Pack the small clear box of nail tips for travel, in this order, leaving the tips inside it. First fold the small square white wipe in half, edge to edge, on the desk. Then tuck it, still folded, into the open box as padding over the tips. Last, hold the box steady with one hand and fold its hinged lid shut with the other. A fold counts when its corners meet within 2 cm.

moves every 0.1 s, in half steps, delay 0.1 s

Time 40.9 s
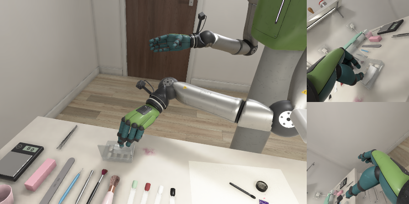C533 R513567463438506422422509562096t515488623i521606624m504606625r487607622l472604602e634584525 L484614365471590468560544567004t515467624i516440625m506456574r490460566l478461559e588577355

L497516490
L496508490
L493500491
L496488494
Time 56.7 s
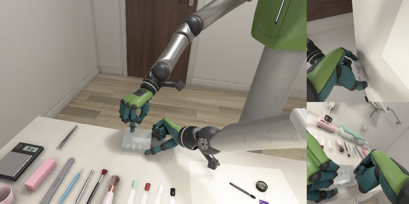C533 R487612381482591462439459432000t521544580i517548624m506543574r490540566l478539560e546554489 L503622375414552503493493401043t515493625i515414625m506455563r490457556l478458551e591537311

R500508504
R500506504
R498506504
hold
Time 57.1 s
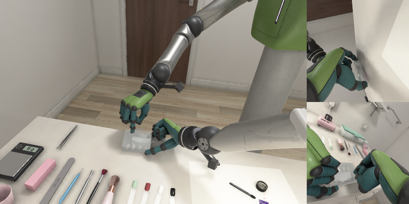C533 R488614382482591462439459432000t521544580i517548624m506543574r490540566l478539560e546554489 L503622375414552503493493401043t515493625i515414625m506455563r490457556l478458551e591537311

R500502500
hold
hold
hold
R500502500
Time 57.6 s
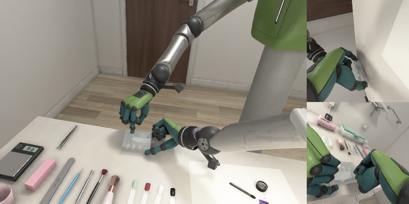C533 R487614382482591462439459432000t521544580i517548624m506543574r490540566l478539560e546555489 L503622375414552503493493401043t515493625i515414625m506455563r490457556l478458551e591537311

R500504500
R499506502
hold
R502504501
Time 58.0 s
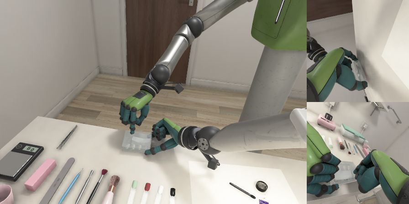C533 R487615382482591462439459432000t521544580i517548624m506543574r490540566l478539560e547555489 L503622375414552503493493401043t515493625i515414625m506455563r490457556l478458551e591537311

R502506501
R500506500
R500504500
R500504500
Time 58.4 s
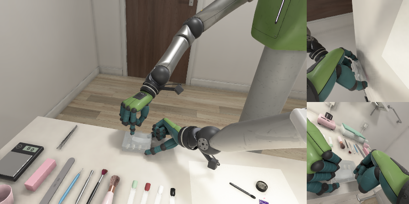C533 R487616383482591462439459432000t521544580i517548624m506543574r490540566l478539560e547555489 L503622375414552503493493401043t515493625i515414625m506455563r490457556l478458551e591537311

R500506500
R500506500
R501504503
R499504502
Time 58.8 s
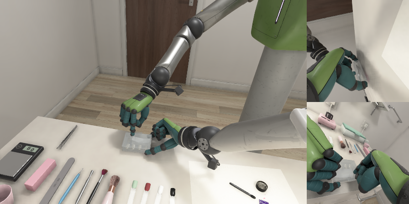C533 R487617383482591462439459432000t521544580i517548624m506543574r490540566l478539560e547556488 L503622375414552503493493401043t515493625i515414625m506455563r490457556l478458551e591537311

R499506502
R500500500
hold
Ri500499500
